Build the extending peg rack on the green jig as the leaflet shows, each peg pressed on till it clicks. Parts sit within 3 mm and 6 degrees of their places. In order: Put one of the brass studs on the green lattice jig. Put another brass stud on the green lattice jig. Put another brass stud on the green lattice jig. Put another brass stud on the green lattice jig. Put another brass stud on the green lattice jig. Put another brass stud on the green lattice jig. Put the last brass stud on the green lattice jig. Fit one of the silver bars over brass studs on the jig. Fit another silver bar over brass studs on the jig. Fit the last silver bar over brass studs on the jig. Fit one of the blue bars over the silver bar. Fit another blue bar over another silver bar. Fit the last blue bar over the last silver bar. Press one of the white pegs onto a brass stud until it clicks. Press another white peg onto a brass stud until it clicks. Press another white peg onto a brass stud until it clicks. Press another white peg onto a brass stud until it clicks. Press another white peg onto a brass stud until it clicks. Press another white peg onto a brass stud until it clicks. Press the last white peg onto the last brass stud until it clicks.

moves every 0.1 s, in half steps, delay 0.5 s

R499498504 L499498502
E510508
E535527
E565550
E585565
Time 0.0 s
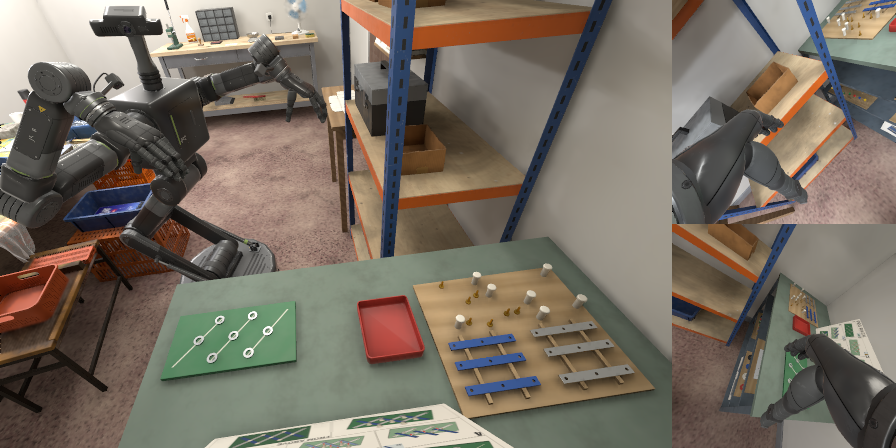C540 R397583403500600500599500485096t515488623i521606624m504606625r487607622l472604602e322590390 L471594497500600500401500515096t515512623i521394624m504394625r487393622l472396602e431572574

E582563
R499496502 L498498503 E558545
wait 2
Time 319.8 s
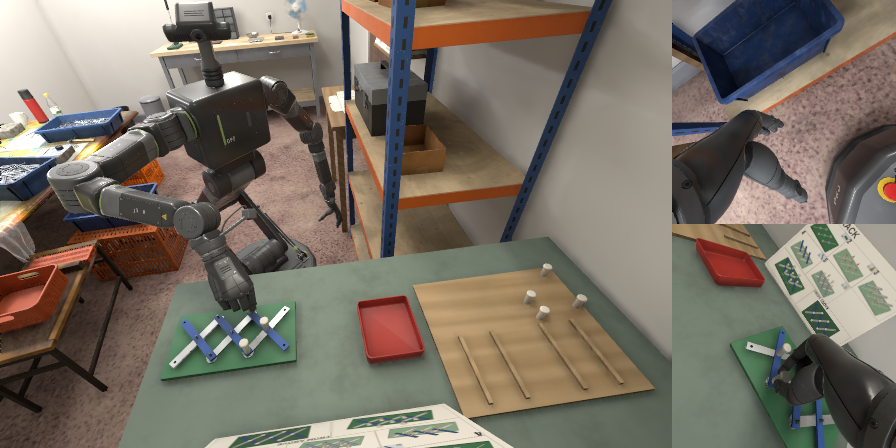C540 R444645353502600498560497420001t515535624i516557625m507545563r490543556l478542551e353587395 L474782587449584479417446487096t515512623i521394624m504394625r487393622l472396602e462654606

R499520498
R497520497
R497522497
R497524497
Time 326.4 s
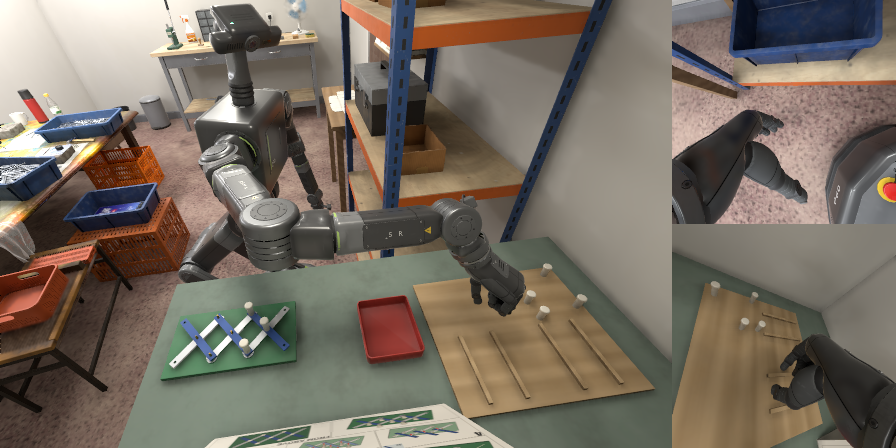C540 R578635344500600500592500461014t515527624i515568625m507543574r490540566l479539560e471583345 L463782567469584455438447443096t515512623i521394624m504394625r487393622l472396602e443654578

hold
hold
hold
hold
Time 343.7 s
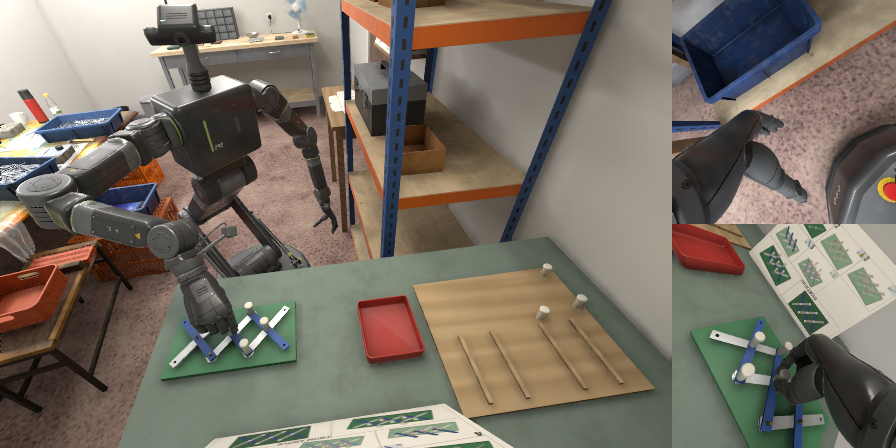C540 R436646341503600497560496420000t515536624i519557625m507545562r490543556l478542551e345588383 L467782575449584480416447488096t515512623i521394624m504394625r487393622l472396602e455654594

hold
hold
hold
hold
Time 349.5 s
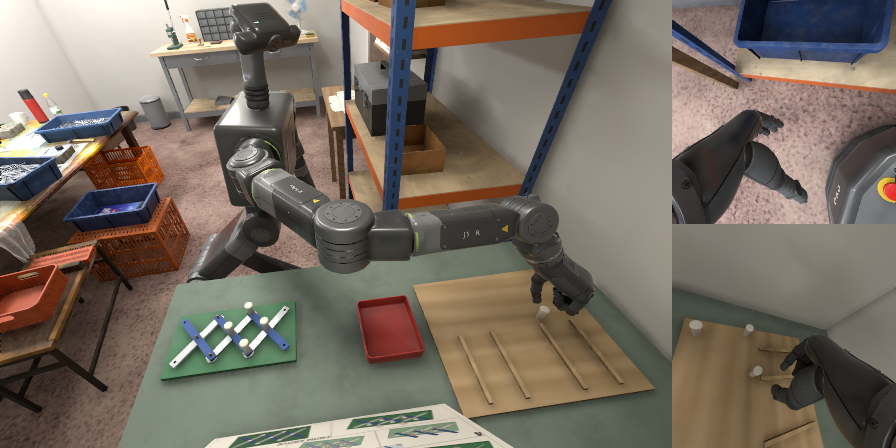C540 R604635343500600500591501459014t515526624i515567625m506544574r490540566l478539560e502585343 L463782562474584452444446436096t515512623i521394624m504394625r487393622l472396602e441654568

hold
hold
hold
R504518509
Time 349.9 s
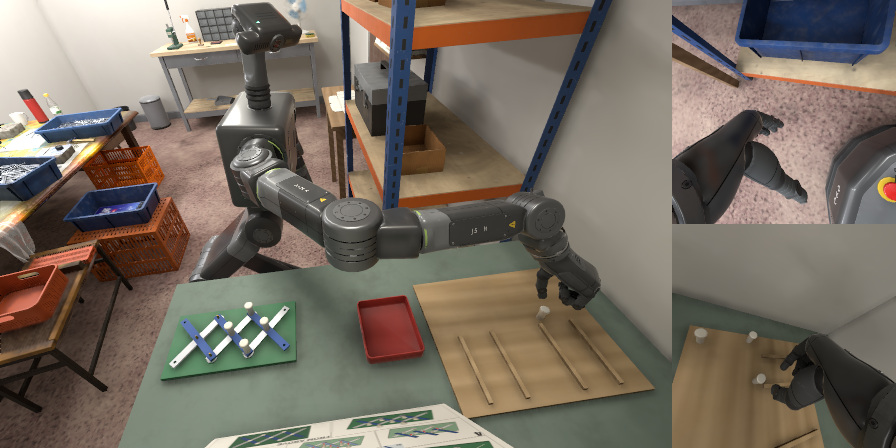C540 R605634344500600500592500460014t515526624i515567625m506544574r490540566l478539560e505585343 L463782561475584451445447436096t515512623i521394624m504394625r487393622l472396602e441654568

R509538516500498500500
R510554517
R506554511
R502548506
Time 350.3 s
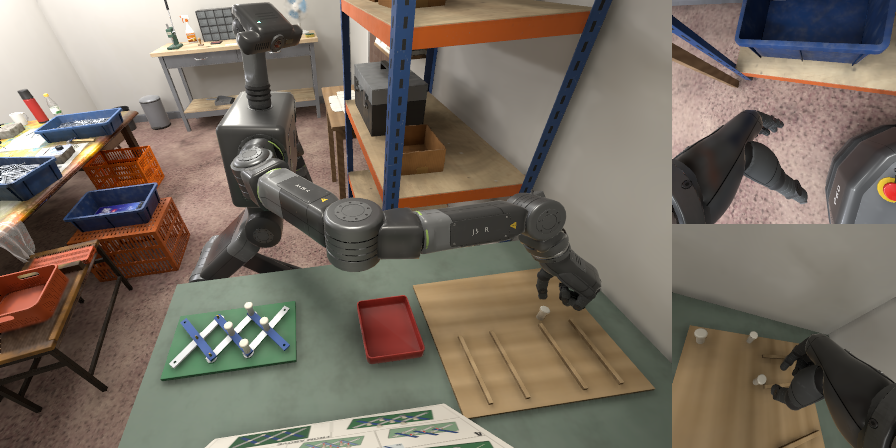C540 R606635344500600500592500460014t515526624i515567625m506544574r490540566l478539560e505585343 L463782561475584452445446436096t515512623i521394624m504394625r487393622l472396602e441654568

R501540502
R500530500
R500522500
R498512501
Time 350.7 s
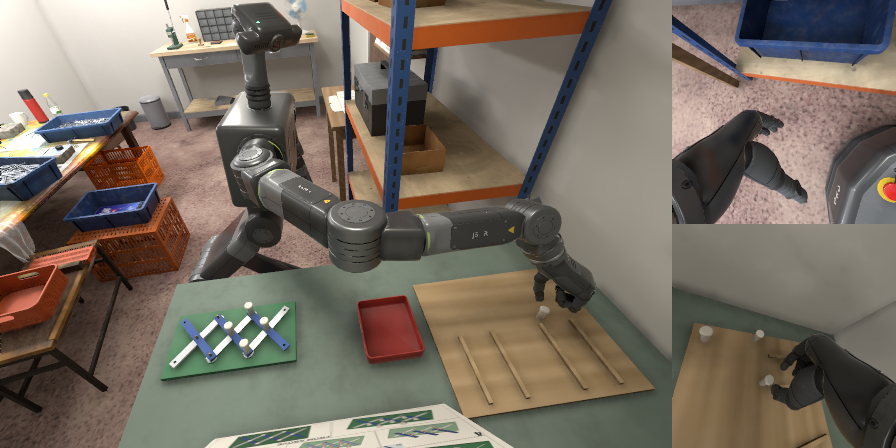C540 R607641346500600500592500461014t515526624i515567625m506544574r490540566l478539560e506587345 L463782561475584451445446436096t515512623i521394624m504394625r487393622l472396602e441654568

R500504500
hold
hold
hold
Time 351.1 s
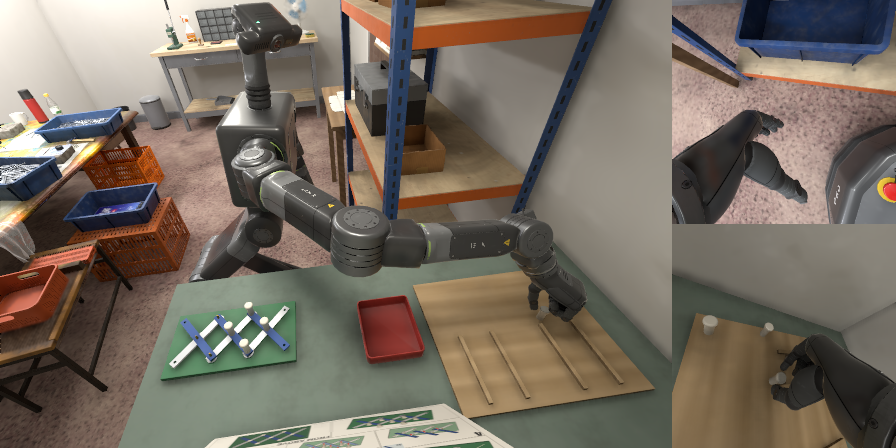C540 R607648347500600500592500461014t515526624i515567625m506544574r490540566l478539560e507591345 L463782561475584452445446436096t515512623i521394624m504394625r487393622l472396602e441654568

Rt499505500i500495500
hold
Rt500505500i501495500
Rt500504500i500495500
Rt500504500i500495500
Rt500504500i500495500
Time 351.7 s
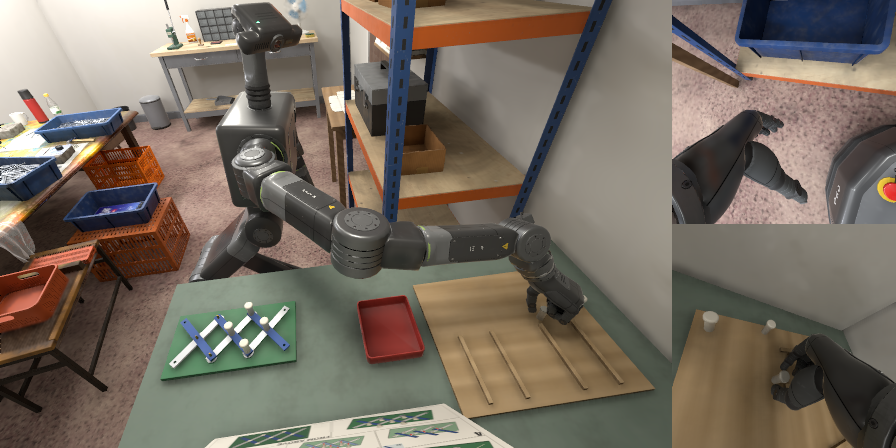C540 R607651347500600500592500461014t515526624i515567625m506544574r490540566l478539560e507591345 L463782561475584451445446436096t515512623i521394624m504394625r487393622l472396602e441654568

Rt500501500i500499500
Rt501504498i501495498m500500498r500500498l501500499
R498496501m500500497r500500497l501500497
R498490501t501506499i501494499m500500497
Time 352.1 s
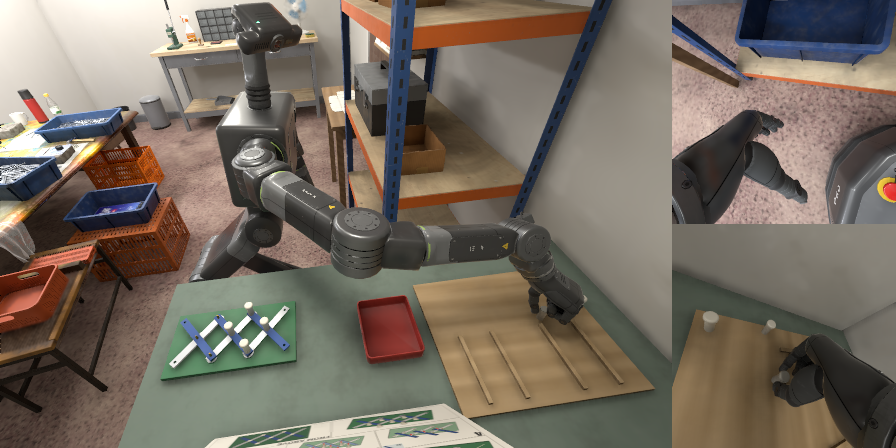C540 R607651347500600500592500461006t515532624i516562625m506544574r490540566l478539560e507591345 L463782561475584451445446436096t515512623i521394624m504394625r487393622l472396602e441654568

R500482500t500506499m500500497r500500497l500500497
R500476500m500500497l500501498
R500464500t500505499r500501498
R498448501e499476498
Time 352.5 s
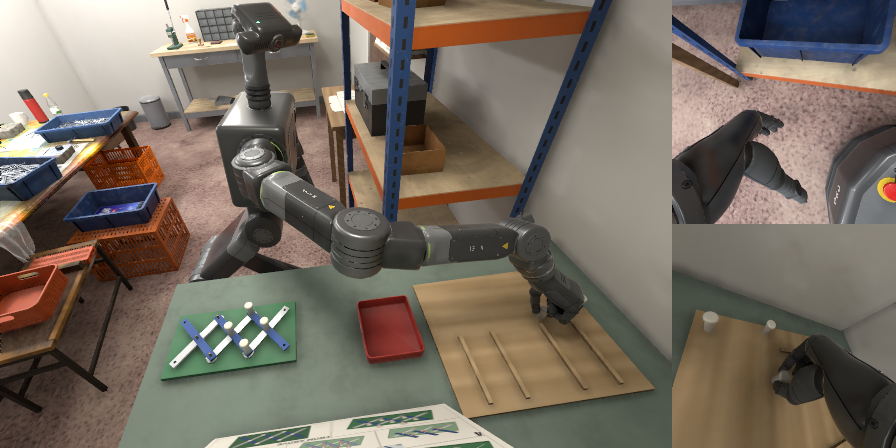C540 R607651347500600500592500461003t515533624i516559626m506544574r490540566l479539560e507591345 L463782561475584451445446436096t515512623i521394624m504394625r487393622l472396602e441654568

R488436514500494500500e487470489
R470436537499486498500e467470475
R450452557499480498500
R439472569500480497500
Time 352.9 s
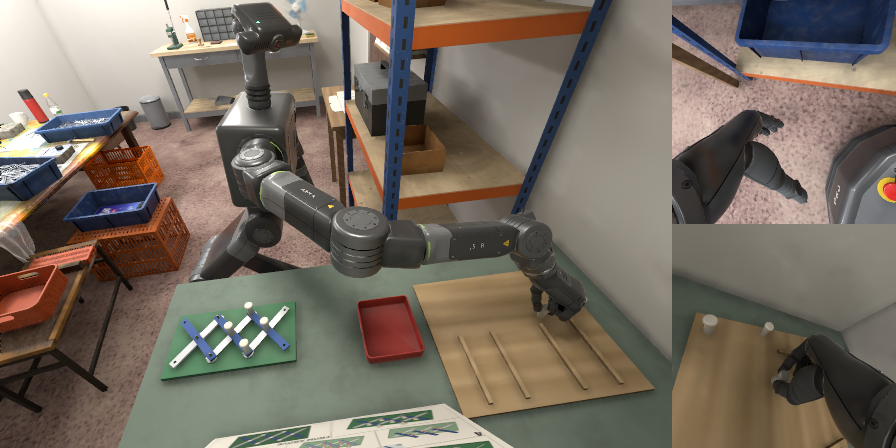C540 R607648347500600500592500461003t515534624i516559626m506544570r490540562l479539556e507590345 L463782561475584451445446436096t515512623i521394624m504394625r487393622l472396602e441654568

R441490568500482497500
R449500560499484498500
R466500542500488500500
R484500522
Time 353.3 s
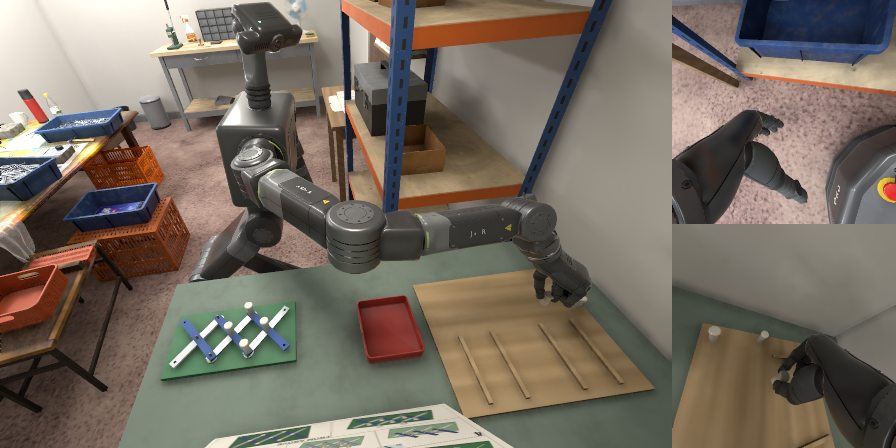C540 R605638350500600500594500465003t515534625i516559626m506544569r490541561l479540555e504586343 L463782561475584451445446436096t515512623i521394624m504394625r487393622l472396602e441654568

hold
hold
R500498500
hold
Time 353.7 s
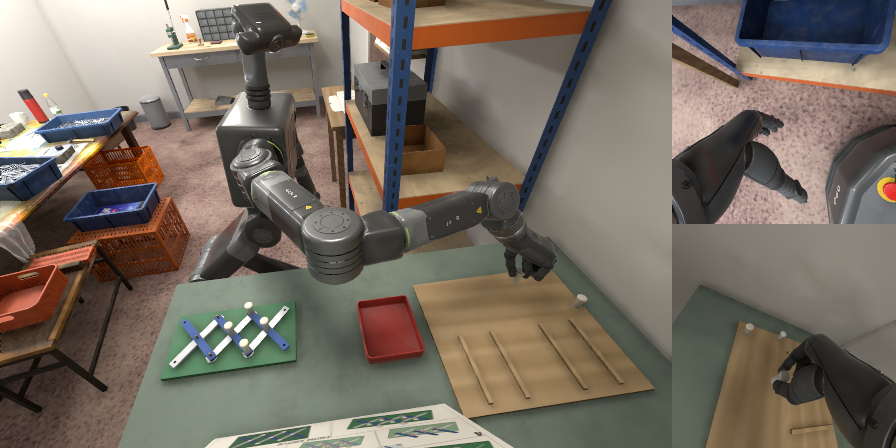C540 R594634362503600499597497476003t515534625i516559626m506544569r490541561l479540555e496585337 L463782561475584451445446436096t515512623i521394624m504394625r487393622l472396602e441654568

B495501494
B487503483
B477506469
B469508458
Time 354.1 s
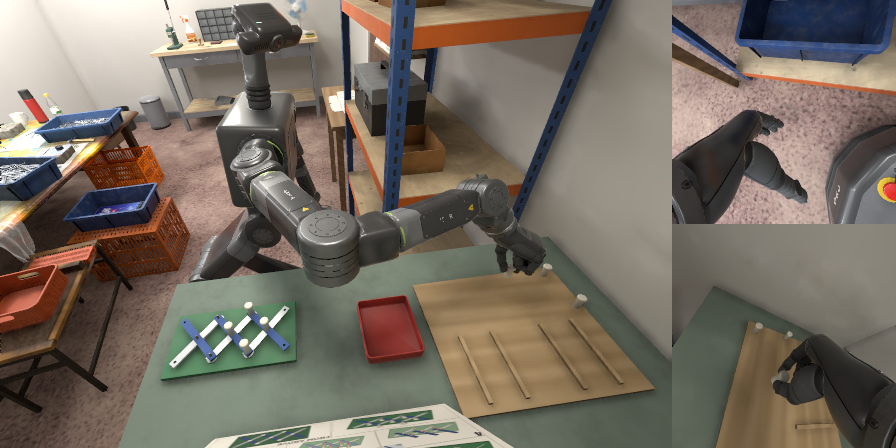C540 R592635365502600500598498479003t515534625i516559626m506544569r490541561l479540555e495585336 L463782561475584452445446436096t515512623i521394624m504394625r487393622l472396602e441654568

B460511446
B454513438
B449515430
R500498503499500499500 B445517425
R500498503 B442518421
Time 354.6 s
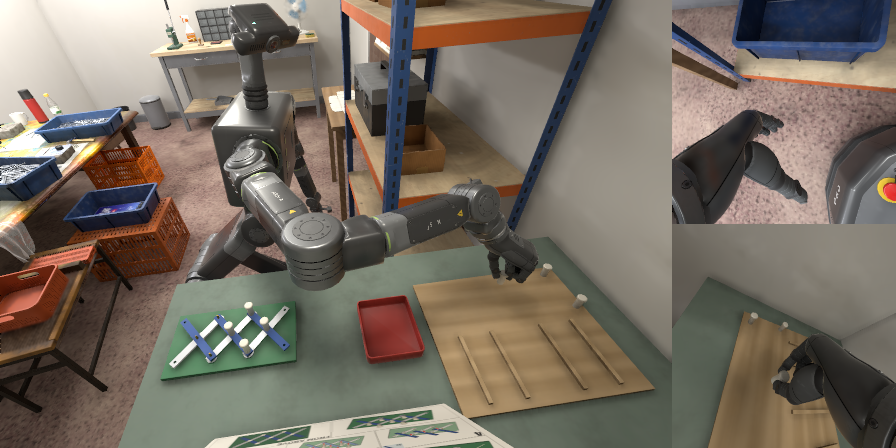C540 R587635361502600500597498476003t515534625i516559626m506544569r490541561l479540555e485585335 L463782561473584452443446438096t515512623i521394624m504394625r487393622l472396602e441654569

B441518420
B442517421
B444517424
B448516428
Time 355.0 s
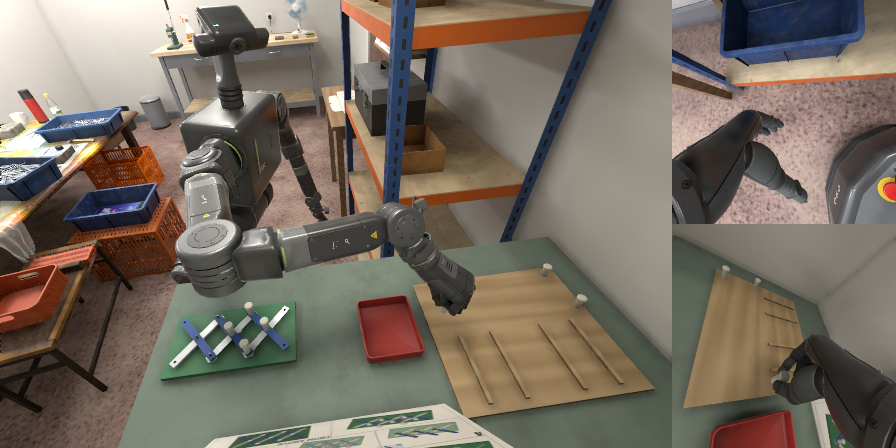C540 R551635343502600500592498460003t515534625i516559626m506544569r490541561l479540555e444585334 L461782561466584457434447448096t515512623i521394624m504394625r487393622l472396602e441654572

B453514435
B460511445
B467509455
B475507467
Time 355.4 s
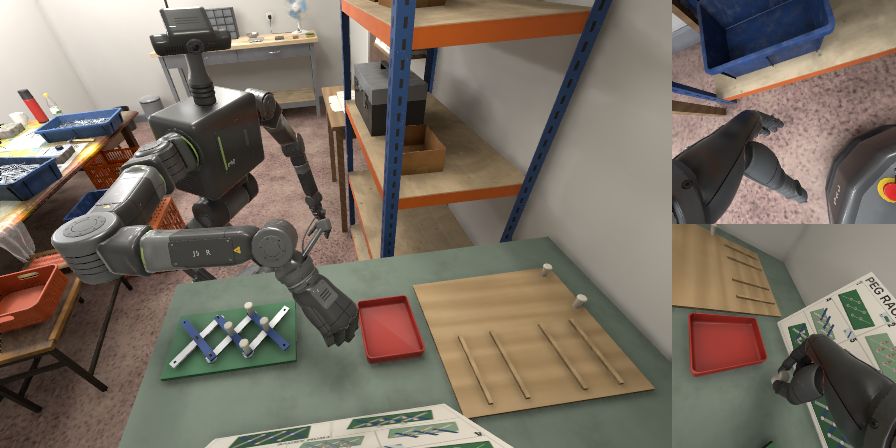C540 R490634328503600498579497438003t515534625i516559626m506544569r490541561l479540555e391585345 L460782561457584467422447466096t515512623i521394624m504394625r487393622l472396602e443654577

B484504479
hold
hold
hold
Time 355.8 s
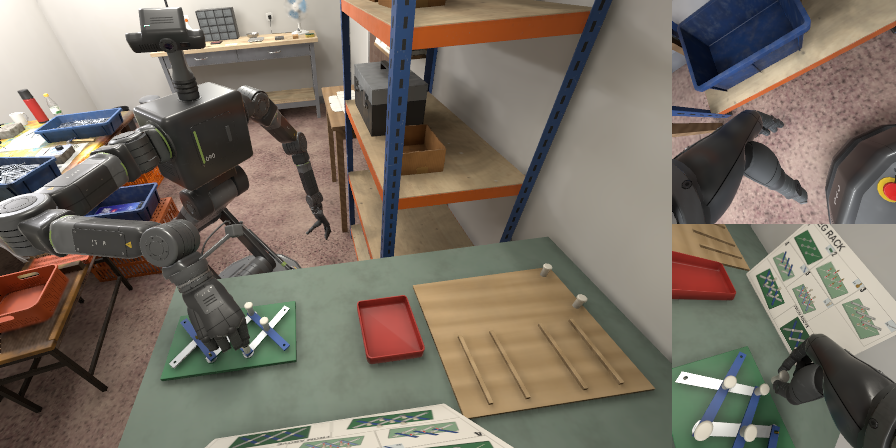C540 R444634327502600498566497425003t515534625i516559626m506544569r490541561l479540555e350585362 L458782562451584476417447482096t515512623i521394624m504394625r487393622l472396602e445654580

hold
hold
hold
hold
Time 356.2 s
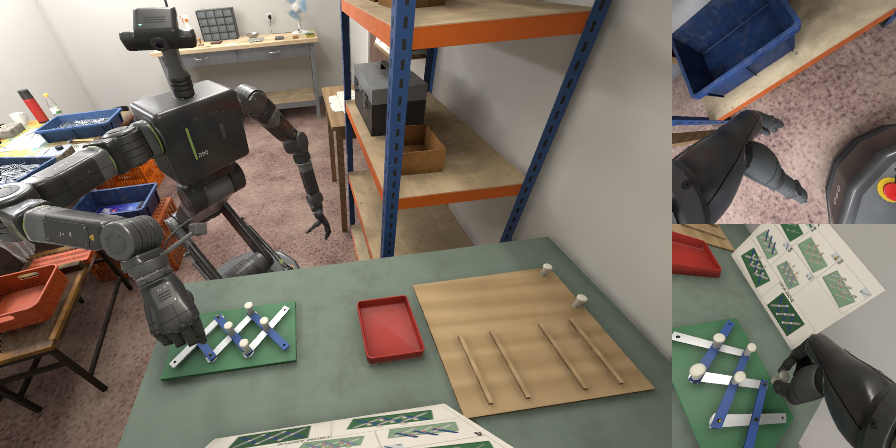C540 R428634329502600497560497420003t515534625i516559626m506544569r490541561l479540555e336585370 L458782562450584479416447487096t515512623i521394624m504394625r487393622l472396602e446654581

hold
R500502498
R497514497t502509498i501491497m500500499r500500499l500500499
R495528495t502512496i502488495m500500497r500501497l500501498
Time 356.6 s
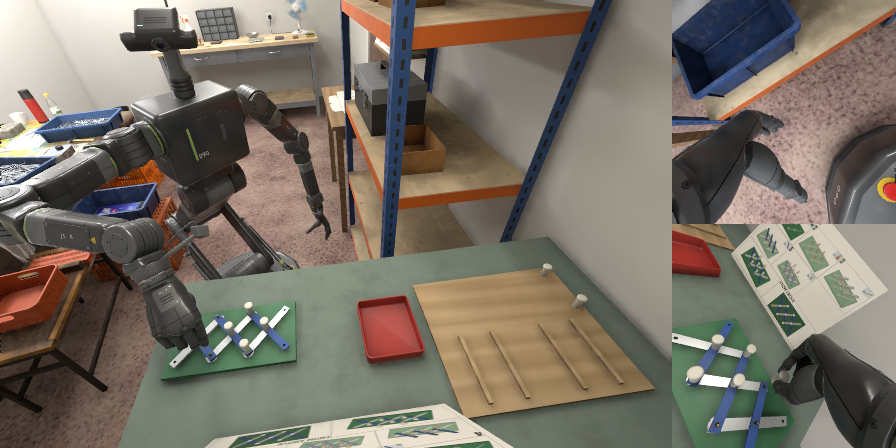C540 R429635328502600498560497420003t515534625i516559626m506544569r490541561l479540555e336585370 L458782562449584479417446487096t515512623i521394624m504394625r487393622l472396602e446654581

R495538495t502512496
R499536498t501513496i502487496m500500497r500501497l500501498
R500528500m500500497l500501498
R500520500r500501498
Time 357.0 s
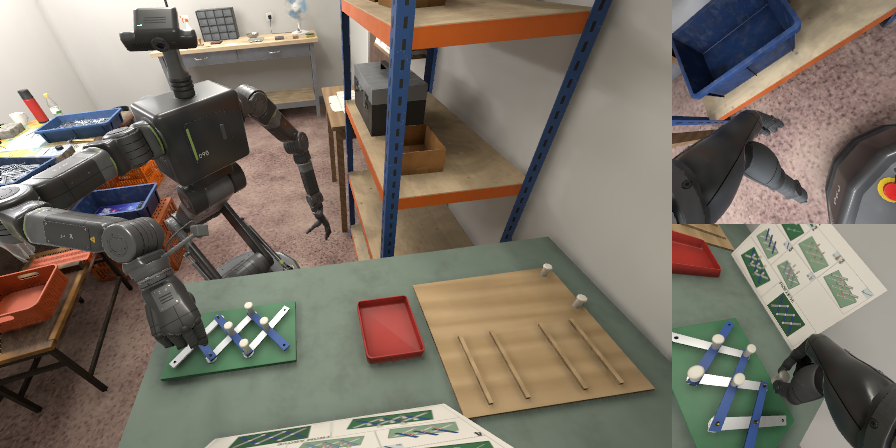C540 R428635328502600498560497420003t515534625i516559626m506544569r490541561l479540555e336585370 L458782562449584479417446487096t515512623i521394624m504394625r487393622l472396602e446654581

hold
hold
hold
hold
